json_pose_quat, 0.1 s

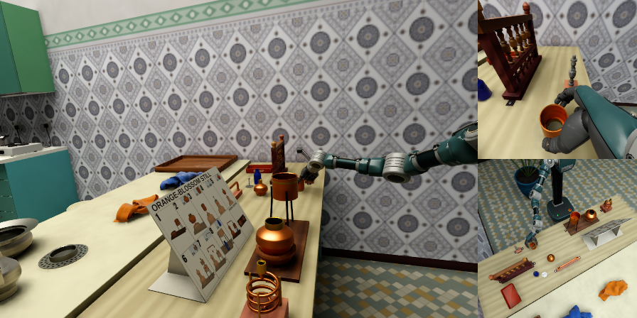R 659 -637 52, 59 -10 -80, -17 -98 0, 69, tips 15 5 124, 24 88 125, 6 89 125, -10 40 66, -22 39 59. Base. Camera 434 748 502, 37 -90 -22, -93 -36 -7
{"arm": {"position": [0.659, -0.637, 0.052], "rotation": [0.028, 0.945, -0.082, 0.314], "gripper": 0.069, "thumb": [0.015, 0.005, 0.124], "index": [0.024, 0.088, 0.125], "middle": [0.006, 0.089, 0.125], "ring": [-0.010, 0.040, 0.066], "little": [-0.022, 0.039, 0.059]}, "base": [0.000, 0.000, 0.000]}

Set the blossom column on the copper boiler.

{"arm": {"gripper": 0.060, "thumb": [0.015, 0.010, 0.124], "index": [0.024, 0.082, 0.125], "middle": [0.006, 0.084, 0.125], "little": [-0.021, 0.039, 0.059]}}
